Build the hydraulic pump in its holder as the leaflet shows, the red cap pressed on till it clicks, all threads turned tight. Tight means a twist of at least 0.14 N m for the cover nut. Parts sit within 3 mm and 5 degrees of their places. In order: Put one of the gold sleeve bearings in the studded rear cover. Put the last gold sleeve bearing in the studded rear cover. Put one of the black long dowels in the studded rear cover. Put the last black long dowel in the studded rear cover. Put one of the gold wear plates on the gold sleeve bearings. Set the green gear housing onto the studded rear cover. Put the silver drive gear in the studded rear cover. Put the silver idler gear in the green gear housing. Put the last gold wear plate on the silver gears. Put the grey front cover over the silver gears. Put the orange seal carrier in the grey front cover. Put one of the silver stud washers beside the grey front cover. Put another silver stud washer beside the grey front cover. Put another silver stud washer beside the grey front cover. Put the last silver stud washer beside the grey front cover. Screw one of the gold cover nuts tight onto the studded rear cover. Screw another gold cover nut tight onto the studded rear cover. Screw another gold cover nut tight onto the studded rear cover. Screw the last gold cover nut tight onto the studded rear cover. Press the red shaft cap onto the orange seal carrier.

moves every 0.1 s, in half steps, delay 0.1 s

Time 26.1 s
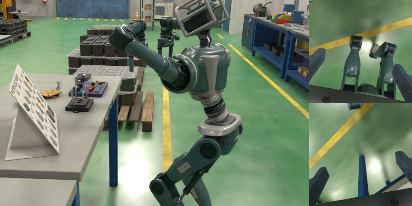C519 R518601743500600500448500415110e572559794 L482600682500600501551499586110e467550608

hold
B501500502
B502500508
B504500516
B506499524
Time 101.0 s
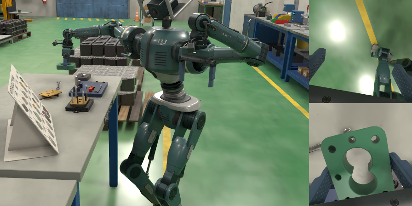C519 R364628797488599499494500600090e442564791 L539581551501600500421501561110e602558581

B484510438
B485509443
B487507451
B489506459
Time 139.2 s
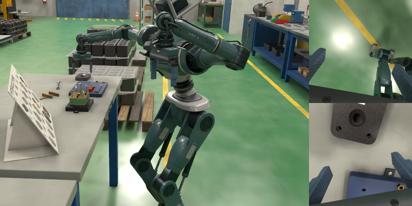C519 R386638795500600500595500530098e460571805 L512581553500600500441500580110e578558564

R487522566502544499500
R493516545503530501500
R494510525501516502500
R498506511500508500500
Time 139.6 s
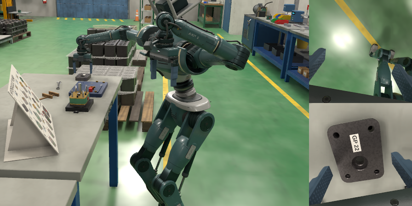C519 R384642811500600500600500494098e457572803 L511581553500600500441501580110e578558564

R499502503
hold
hold
hold
hold
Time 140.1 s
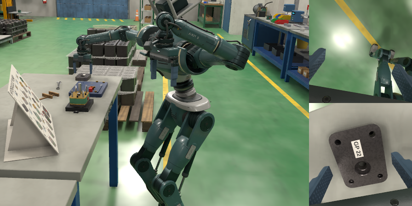C519 R383643812500600500600500491098e456573803 L512581553501600500441501580110e578558564

R499500498
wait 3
R500506500
R500516500
R501530502500498500500
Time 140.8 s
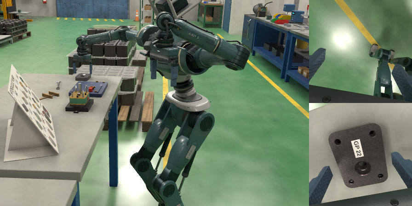C519 R383644812500600500600500491098e456573803 L512581553500600500441501580110e578558564

R501536502
R500530500
R500522500
hold
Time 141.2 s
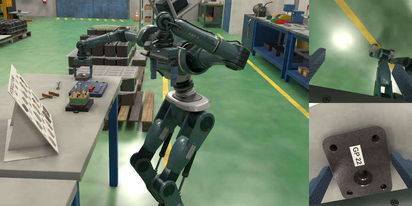C519 R383651812500600500600500492098e455574802 L511581553501600500441501580110e578558564

hold
R500500500
R500500500500500500460
R500500500500500500460
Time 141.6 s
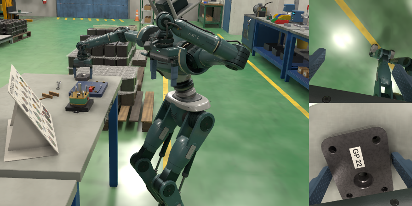C519 R383651812500600500600500492096e454574801 L512581553500600500441501580110e578558564

R500500500500500500460
R498500501500500500460
R498500501500500500490
R500500500500500500490
R500500500500500500490
hold
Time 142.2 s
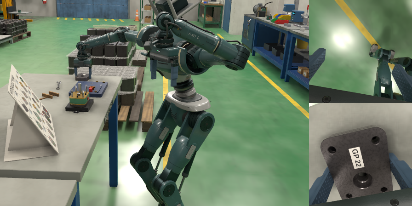C519 R383651812500600500600500492084e454574801 L512581553500600500441501580110e578558564

hold
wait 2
R499488492500494500500
R500474481500486500500
R501450460500474500500
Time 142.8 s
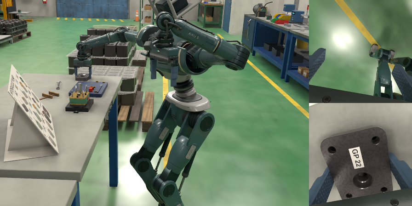C519 R383651812501600500600499493084e455574802 L511581553501600500441501580110e578558564

R503432437501460502500
R505428411499442503500
R507442394498428501500
R507456381498420501500
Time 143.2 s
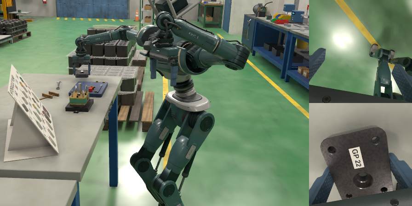C519 R384641799501600501597499524084e458572803 L511581553501600500441501580110e578558564

R507464375498416501500
R507464375501416502500
R507464375501416502500
R507464375498416501500
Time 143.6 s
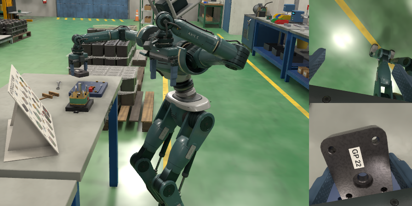C519 R385635772500600501564499577084e454573801 L511581553501600500441501580110e578558564

R506466377498418501500
R505466375498416501500e446510455
R507464375500416500500e443502448
R507464375501416502500
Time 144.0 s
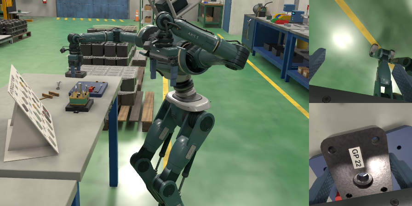C519 R386629745500600500504500600084e444576793 L511581553501600500441501580110e578558564

R507466377501416502500
R507466377498416501500
R506464377498416501500
R506464377500416500500
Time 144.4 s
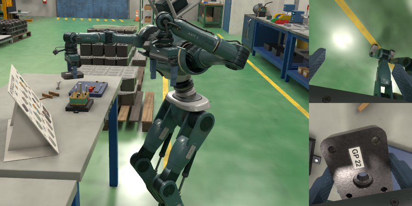C519 R387624717500600500443500582084e431576778 L511581553501600500441501580110e578558564

R507466381500420500500
R508470395500430500500e468484414
R506472409498438501500
R504474428499450503500
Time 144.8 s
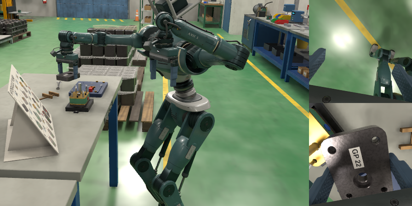C519 R388619694500600500409500540084e421575758 L511581553501600500441501580110e578558564

R503476444499460503500
R502482463500474500500
R501486478500486500500
R501488491
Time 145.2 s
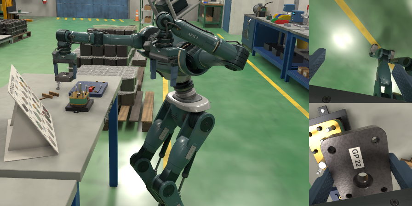C519 R388616678500600500400500504084e419573746 L511581553501600500441501580110e578558564

hold
hold
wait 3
R505488502
hold
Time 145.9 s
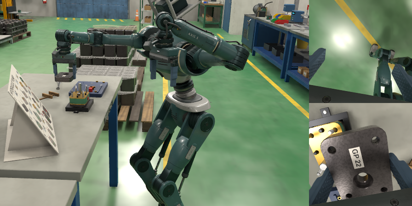C519 R388616677500600500400500502084e419573745 L511581553501600500441501580110e578558564

hold
R502490499
hold
R504490499
R514490497
R526494495
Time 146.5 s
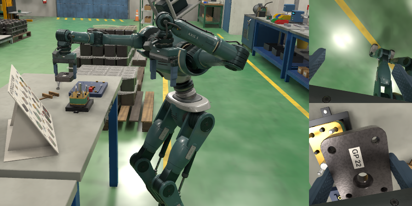C519 R389616677500600500400500502084e419573746 L511581553501600500441501580110e578558564

R545496490500498500500
R561500487
R567502485
R557504488
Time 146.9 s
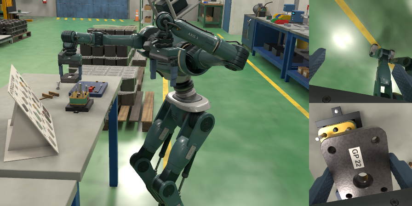C519 R398617675500600500400500501084e419574747 L511581553501600500441501580110e578558564

R537506491
R518510496502500499500
R508518497
R504524499
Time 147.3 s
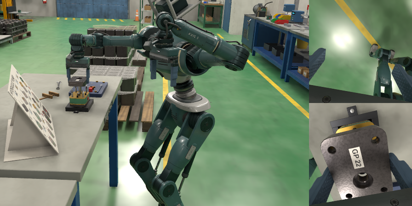C519 R406620673500600501400500501084e419576746 L511581553501600500441501580110e578558564

R501528502
R501530502
R502530499
R502524499
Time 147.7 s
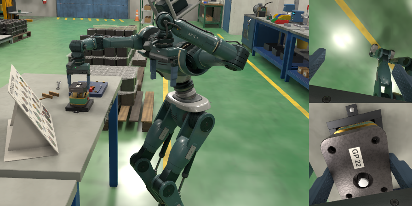C519 R407629673500600501400500501084e419580747 L511581553501600500441501580110e578558564

R502516499
R502508499
R500498500
hold
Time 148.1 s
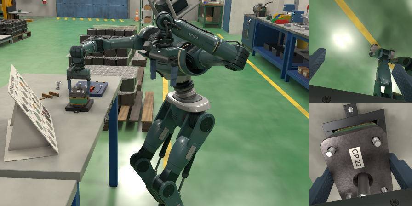C519 R407635673500600501400500501084e420583747 L511581553501600500441501580110e578558564

hold
hold
R502500499498500501510
hold
hold
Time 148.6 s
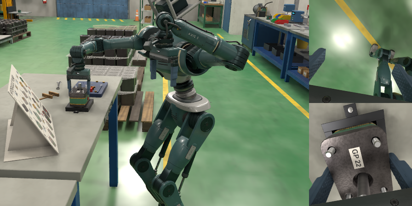C519 R406634673499600500400499501089e420583747 L511581553501600500441501580110e578558564

hold
hold
R501502502
hold
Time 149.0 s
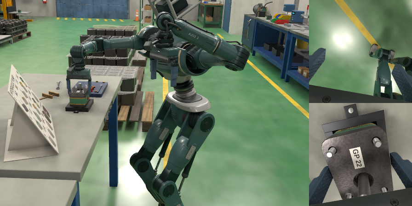C519 R407635673499600500400499501094e420583747 L512581553500600500441501580110e578559564

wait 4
R498500501
hold
hold
hold
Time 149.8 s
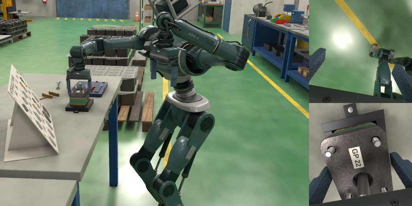C519 R406635673500600500400500501094e420583747 L512581553500600500441501580110e578559564

R500482500
R501464502
R501446515500502500500
R502440531500502500460
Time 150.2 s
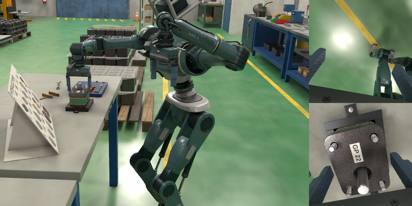C519 R407630674500600500400500501094e419581747 L512581553500600500441501580110e578558564

R505456556500502500460
R506480576500504500460
R507506597500506500500
R508528614501508497500
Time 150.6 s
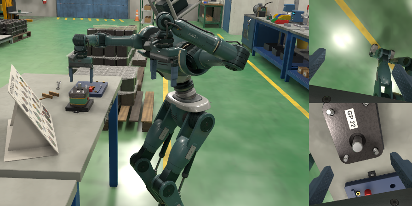C519 R407622687499600500400499504094e422578758 L512581553500600500441500580110e578559564

R510536617501508497500
R510538617500508500460
R509540616500508500460
R507542610499506498467
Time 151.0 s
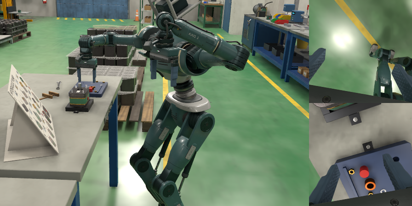C519 R409630714499600500401499510067e433579782 L512581553500600500441500580110e578559564

R505540594499506498500
R504536573500506500500
R504526547
R502516525
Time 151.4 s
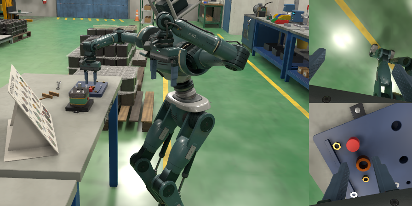C519 R411638733500600500401500515039e448576797 L512581553500600500441500580110e578559564

R500508511
hold
hold
hold
R500504500
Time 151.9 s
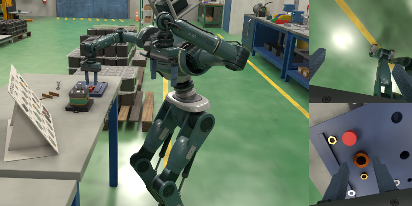C519 R411640735500600500401500514039e450576799 L512581553500600500441501580110e578559564

R500508500
R500516500500502500500
R499520498
R499518498
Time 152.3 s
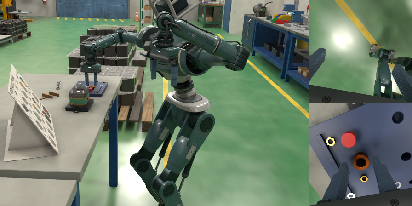C519 R411642735500600500401500515039e450576799 L512581553500600500441501580110e578558564

R498512501
hold
hold
R500500500500500500461
hold
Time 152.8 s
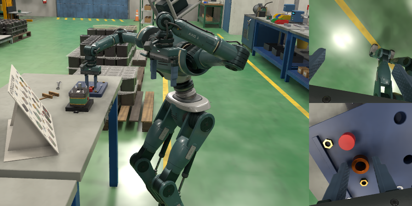C519 R410644735500600500401500515039e450576798 L512581553500600500441501580110e578558564

hold
hold
hold
hold
